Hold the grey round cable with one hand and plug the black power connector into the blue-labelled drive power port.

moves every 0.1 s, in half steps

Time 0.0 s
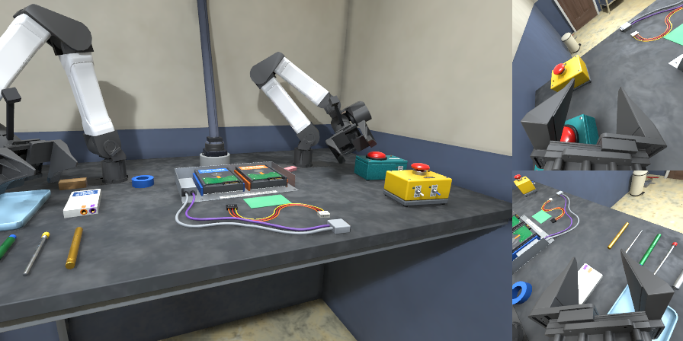C516 R404534382582541459456498410075 L568535448507539408420557518075

R500500500500500500497 L500500500500500500495
R509498504499494504500 L494502489503506493500
R524496510497484512497 L482504474505516483495
R541496516496472520500 L473502453505528470500
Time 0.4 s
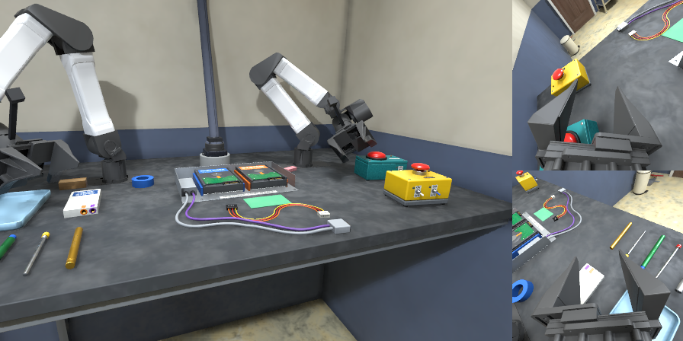C516 R407534383582544464461497408069 L566535445503540408426562525065

R553494519496462526500 L470502434505538461494
R562496522496456531500 L462502416507548451500
R571498528495452535495 L455496402503558439495
R582500532493446538500 L445496390498568428500
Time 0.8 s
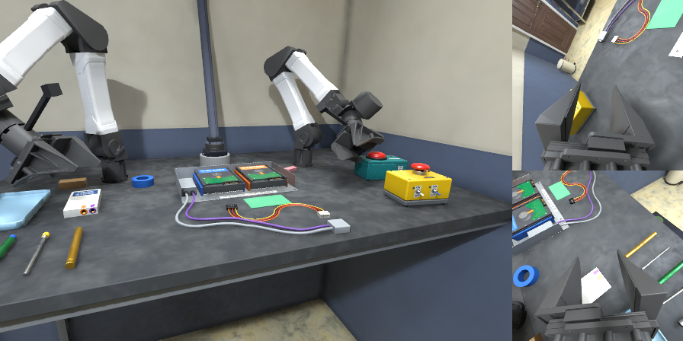C516 R420534388580559487491491401064 L557536429486544412462580546054

R593502532490442541497 L436500384493574424495
R597504532485438543500 L431504387490580423500
R599504533480436544500 L429510390487584424495
R598508530479436543500 L430514395481586428500
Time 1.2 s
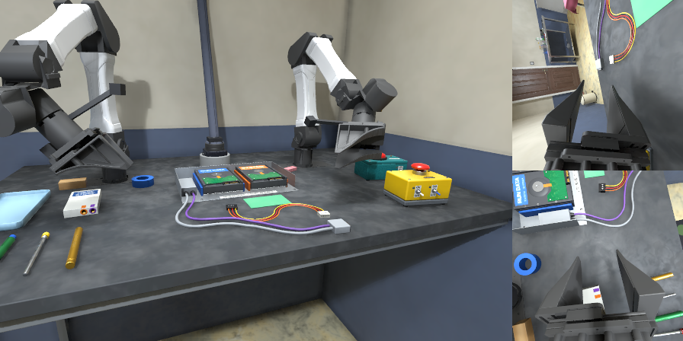C516 R436536394565576510530487405061 L546536411467549419521587545044

R597514528477436542495 L428518400478588431495
R597516526475436542500 L429522403475590434500
R598518524471434540500 L435522408471590437495
R594518524466434538500 L441524416467590442500
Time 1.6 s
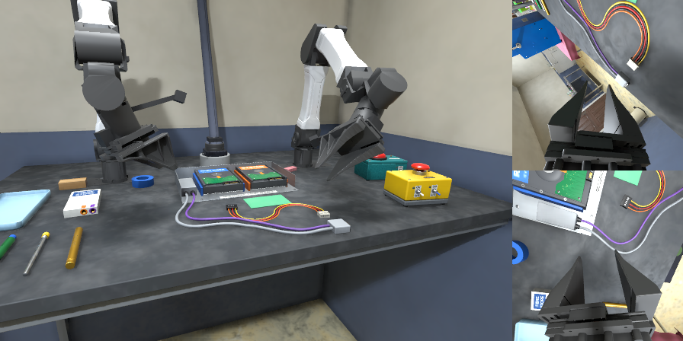C516 R456539400532593517574487434056 L532539390446556437574567495034

R591516525459432538495 L442526423462592444494
R587516524454434534500 L446528431460592448500
R584518522452434528497 L450528441458592453495
R574518521454438523500 L457526451460590460500
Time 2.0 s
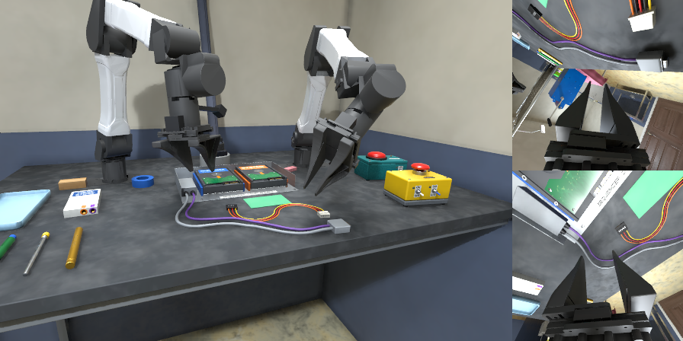C516 R472542404509600497596491475048 L524543377435562456571530436023

R565518515454442518500 L464524460460584465495
R551520512457448515500 L472524467462576470500
R537524510463454511500 L479524477468566477500
R529516507467460506500 L483522483473558481500
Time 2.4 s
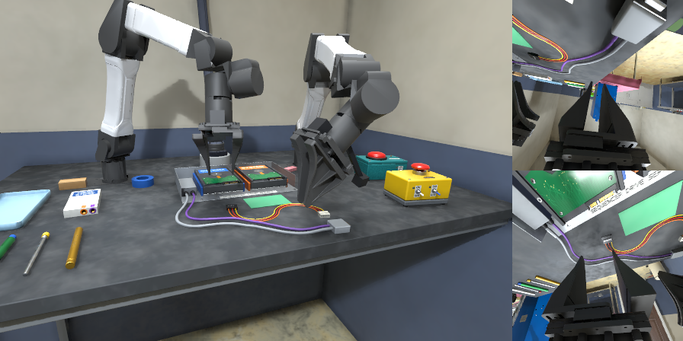C516 R480545407504597475600497505048 L520547372431566471540502408018

R525508503470468501497 L484520487475550486500
R514504501474476500500 L486516492480540490500
R510500502478480500500 L490514494485530494500
R506496500486486499500 L493510495493520497500
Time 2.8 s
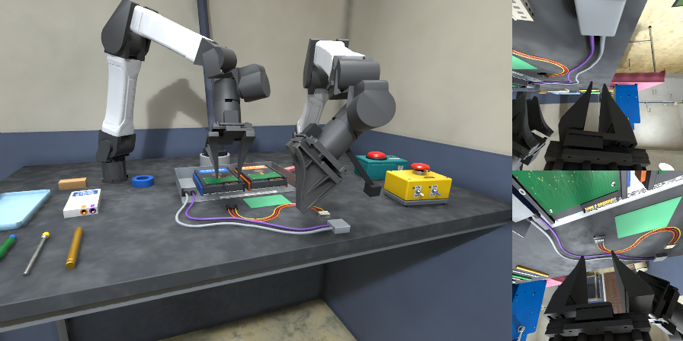C516 R484547407508592461598500522045 L519549370430569480514486402018

L493508497496512499500
hold
hold
hold
R506506481499500497491 L499506502500500504500
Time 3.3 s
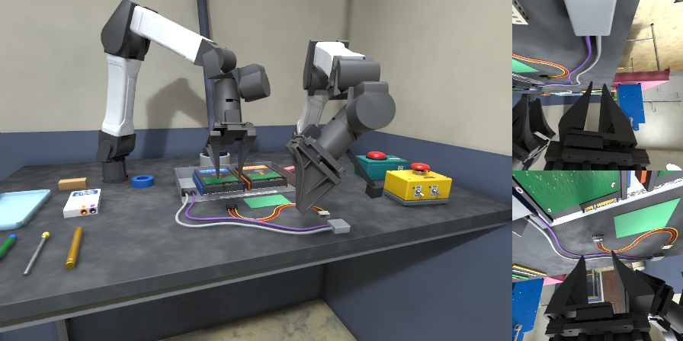C516 R485547407510591460597500524045 L519549370430569481510484402018

R511522461501504496500 L504506501499498508500
R512540453505506498500 L499516502498498510500
R510554454506510500500 L501518503498496510500
R505558470506510502500 L504512501
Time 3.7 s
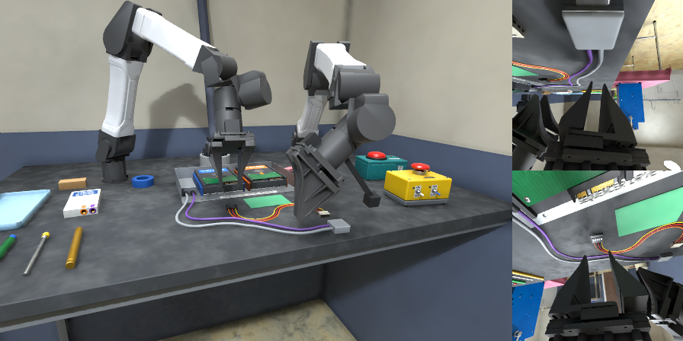C516 R485553400509592461598499520036 L519553370428566481512485402018

R501552486504508500500 L504504500495498507500
R500534496504506500500 L501492498494498504500
hold
hold
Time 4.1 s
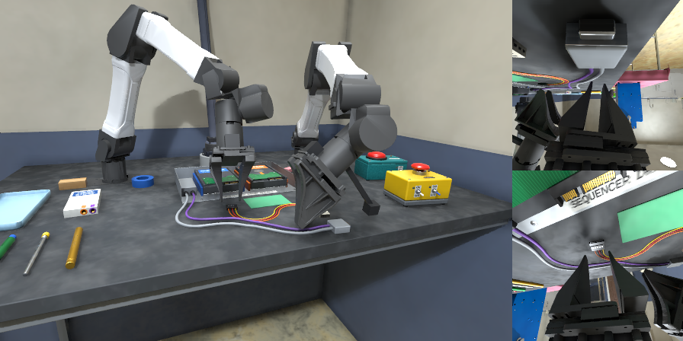C516 R486558398508592462599498517036 L519556370427565480513484402018

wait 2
R499518502502500501500 L491494494497502503500
R500520504502498501500 L484504492497504501500
R499524504 L486516497497504501500
R499526504503498503500 L487528501499506502500
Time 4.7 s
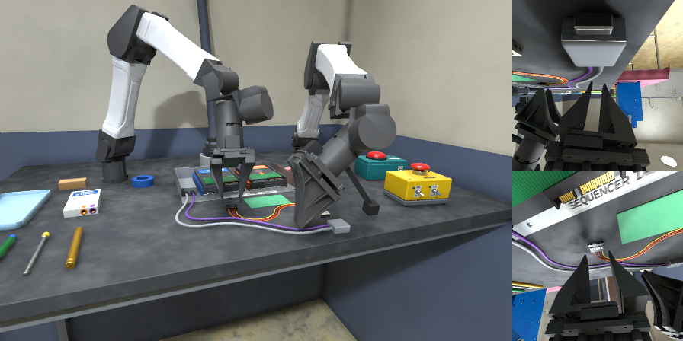C516 R486559398509592462598498517036 L518556370427565480512483402018

R498528506 L489536506
R495528502 L490538509
R495524502 L491534507
R498520506 L491528505
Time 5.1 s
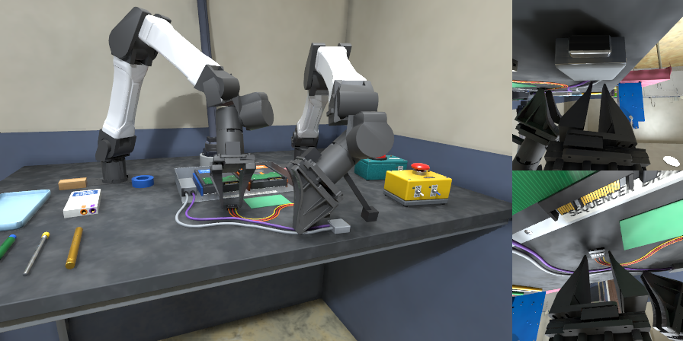C516 R486562398508592462598498517036 L518559370426565480511482402018

hold
R495514502502498501464 L491520505504504501482
hold
hold
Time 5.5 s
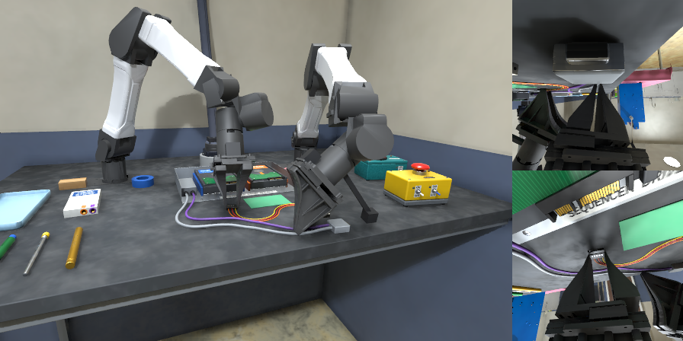C516 R487562398509592462598498518023 L518560370426565480511483402004

hold
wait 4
R503488508501496498500 L492496499497502501500
R513464511499490497500 L491476496495502502500
R515450521497486497500 L491470494
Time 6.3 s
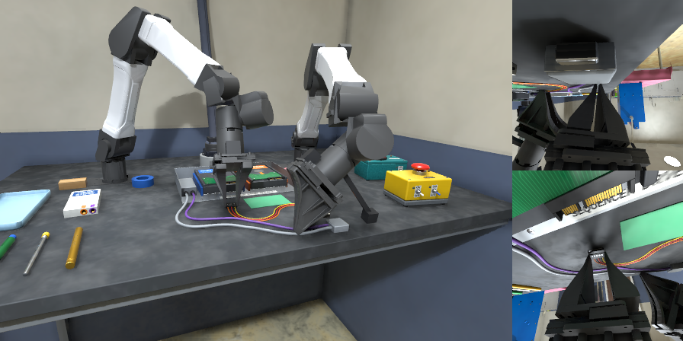C516 R486560399509592462598499520023 L517559370426565480511482402004

R523444535495484496500 L491466494
R521454551495484496500 L492462493493502502500
R516468558497486497500 L493464491
R513480555497488497500
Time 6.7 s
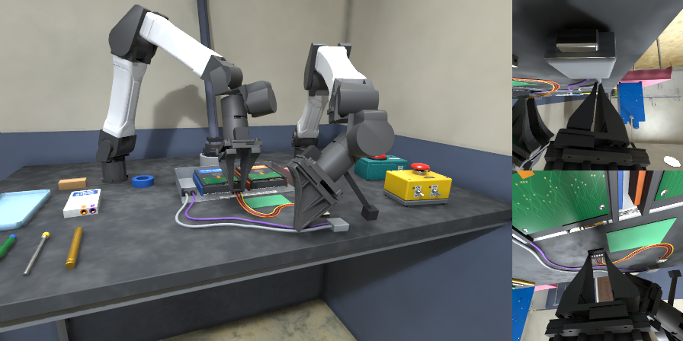C516 R490555409513592463595499530023 L518558370426565480511482402004

R507486548497490497500
R497492540498492499500
R492494531498494499500
hold
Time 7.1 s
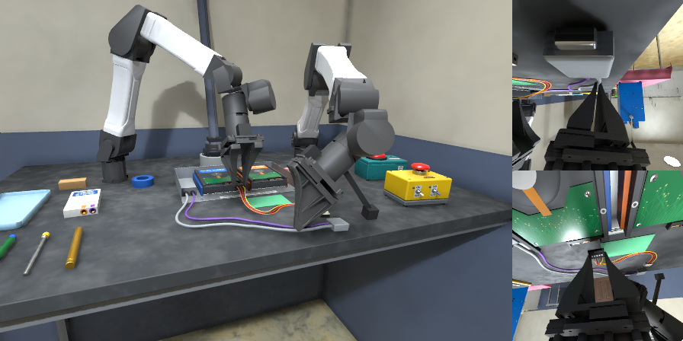C516 R490554415515592463594498535023 L518558370426565480511482402004

R496494509
hold
hold
hold
R496494505
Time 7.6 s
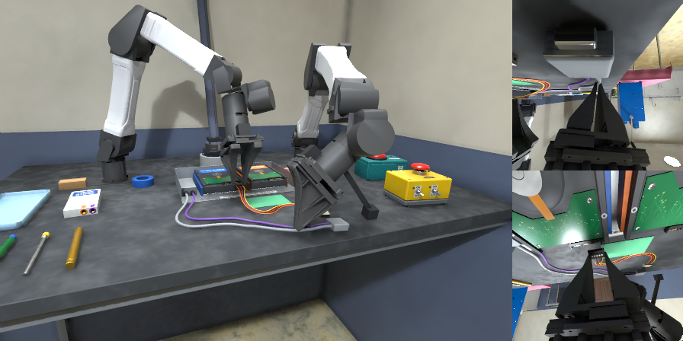C516 R490554416515592463593499535023 L517558370426565480511482402004

R494496509
R491496512499502497500
R490496513
R491494512
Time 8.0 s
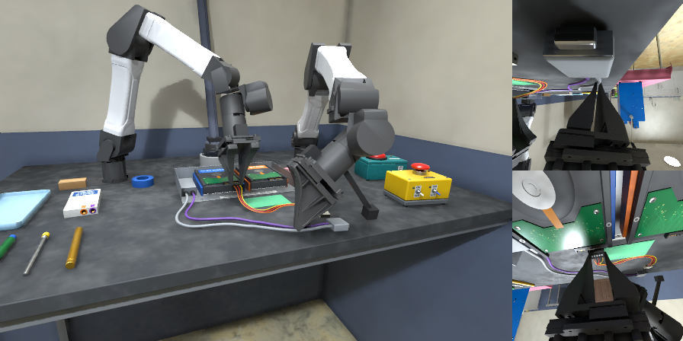C516 R488555419515592463594499535023 L517558370426565480511482402004

R494494509499502497500
hold
hold
hold
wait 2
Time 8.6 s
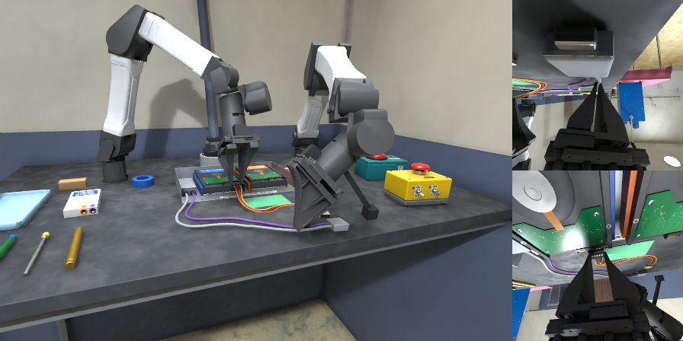C516 R488555419515592463594498534023 L517558370426565480511482402004

hold
hold
R478500534509498506500
R459506561519494512500
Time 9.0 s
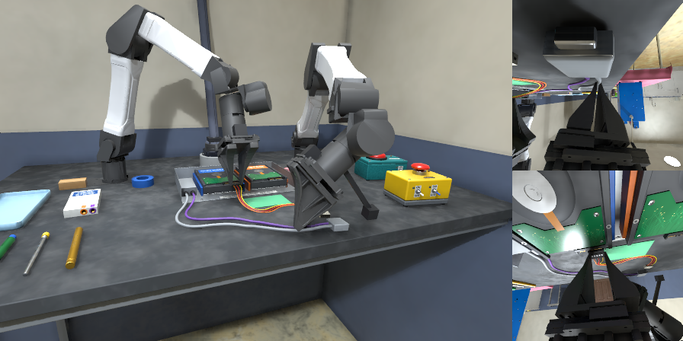C516 R488555419515592463594498534023 L517557370426565480511482402004

R440512580528490516500
R427516596537486521500
R419516608542484530500
R409516615546484542500
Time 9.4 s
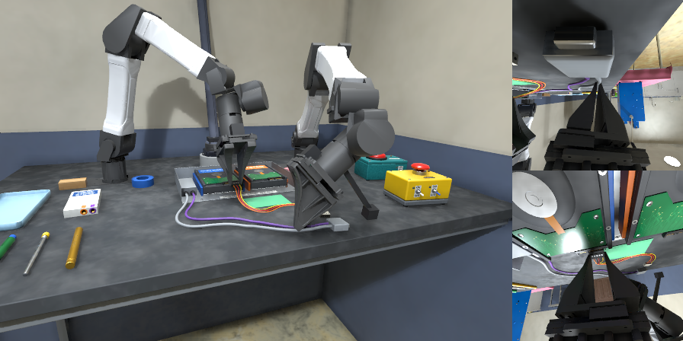C516 R487555420517592464594496534023 L517557370426565480511482402004

R400516626547482549500
R390516637551480555500
R376518655563478553500
R360520675574478551500
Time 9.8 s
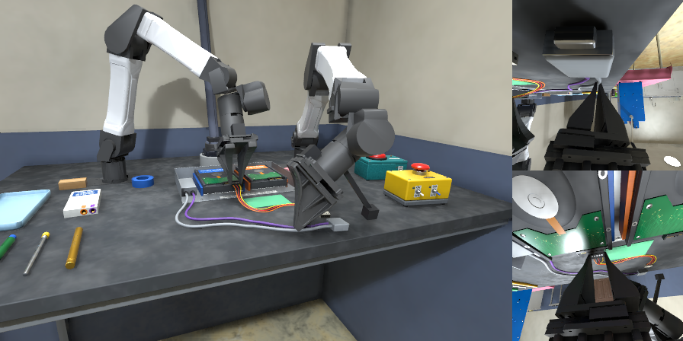C516 R487555421515592464594498534023 L517557370426565480511482402004

R345516686581478562500
R331510698583478578500
R316506713592478582500
R306502729599478582500
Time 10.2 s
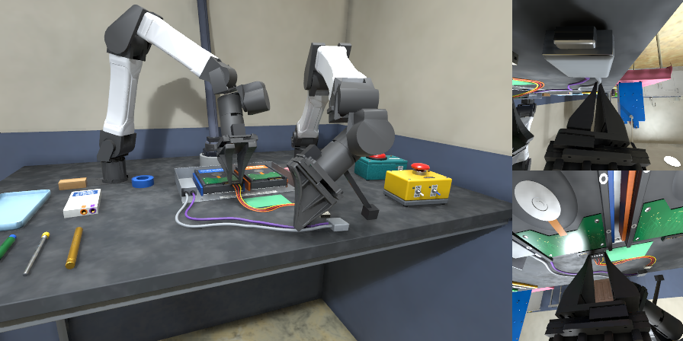C516 R486555422514593465594499535023 L517557370426565480511482402004

R303502730601478581500
R303502730
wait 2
R324510710590480572500
R346516688579480561500
R369518663567482553500
R392520638555484546500
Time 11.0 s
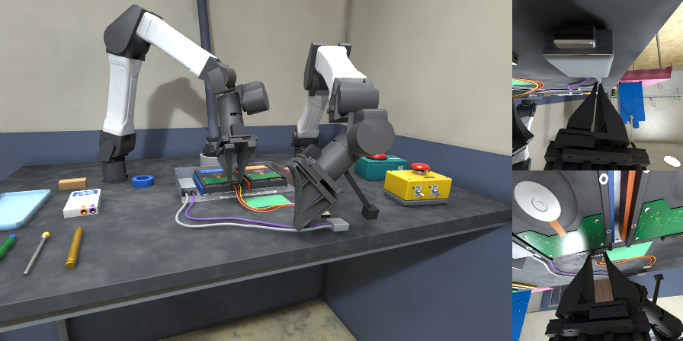C516 R486555422515592464594498534023 L517557370426565480511482402004

R415518611544486537500
R439514583533488526500
R460508557519492516500
R479500531508496507500
R497490501498500499500
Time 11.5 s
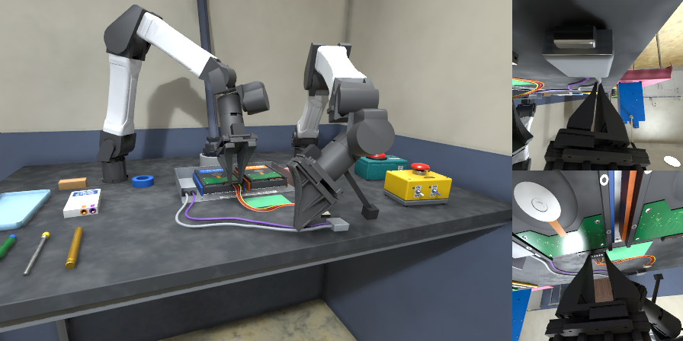C516 R487555420516591462594497533023 L517557370426565480511482402004

R511482478490504494500
R516480472487506490500
R519480469485506490500
R520480471
R520478471
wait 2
R511486489491502494500 L491482494
R501490503498500499515 L491488494
R499492504498500499500
L493488497
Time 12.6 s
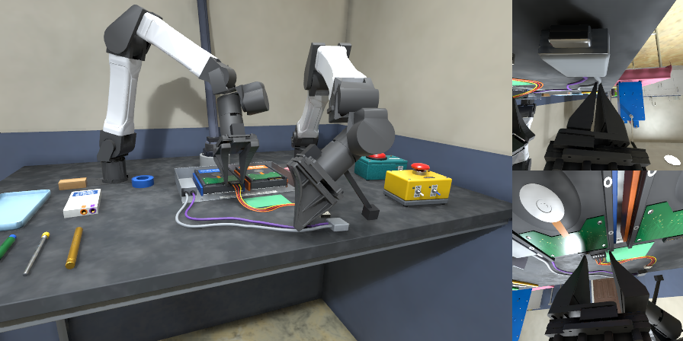C516 R487555421515591462594498534038 L517557369426564480511481402004

hold
L493490497496502500514
hold
hold
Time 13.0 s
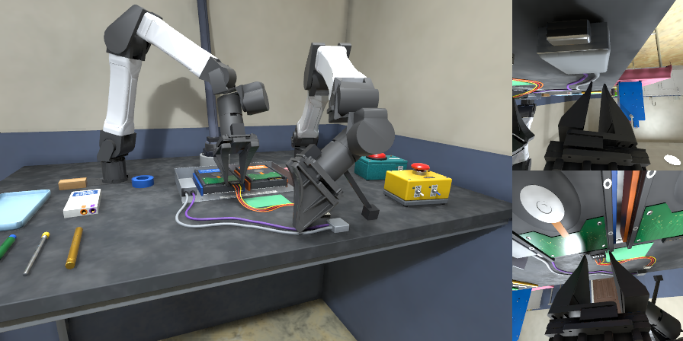C516 R487555421515591462594498534038 L517557369426564480511481402018

hold
R503488499
R502470494
R501448487 L492486499
R497420480 L493462502
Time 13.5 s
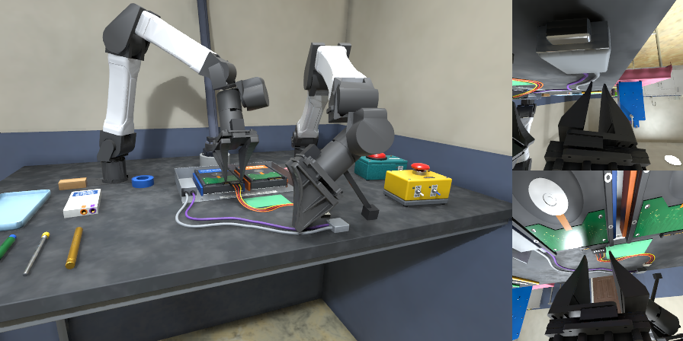C516 R486552420515591462594499534038 L517557369426564480510481402018

R490402470 L494434509
R475398464 L494406519
R465406464 L492392525
R462430470 L495406530493502502500
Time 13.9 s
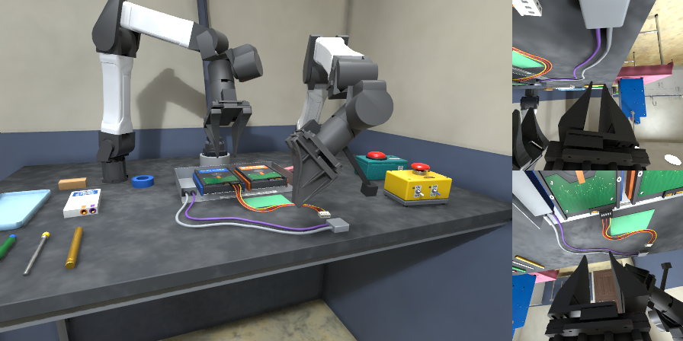C516 R482537415515591461594498533038 L517547373426565481510482402018

R468452479 L496430531
R481472488 L497458525
hold
R499486497 L494492510
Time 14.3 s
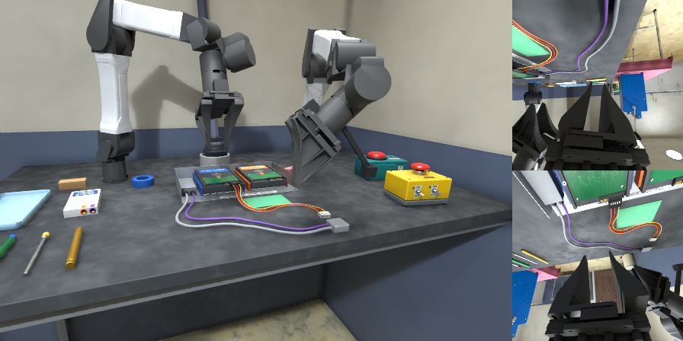C516 R478532412515591461594499533038 L517539376426564479510480403018

hold
hold
hold
hold
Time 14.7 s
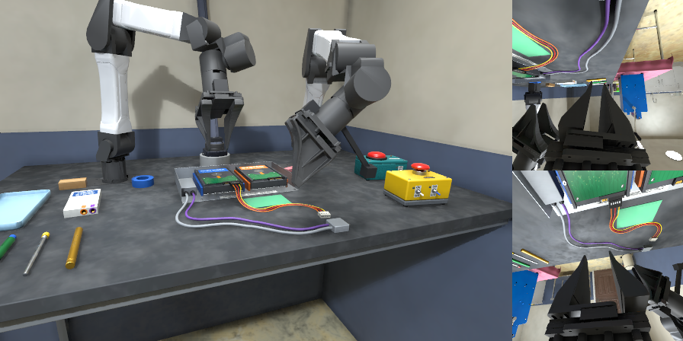C516 R478532412515591461594499533038 L517539377426564479510480403018

hold
hold
hold
hold
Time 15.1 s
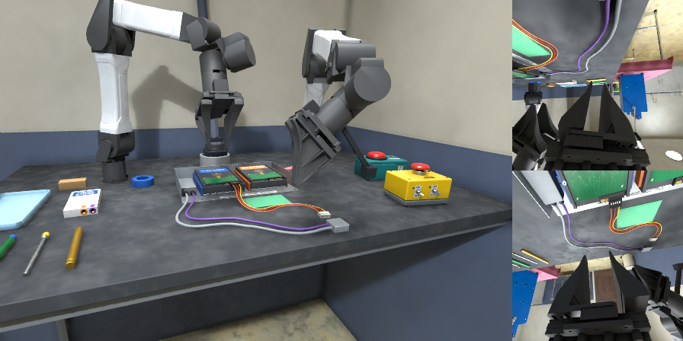C516 R478532412515591461594499533038 L517539377426564479510480403018

done
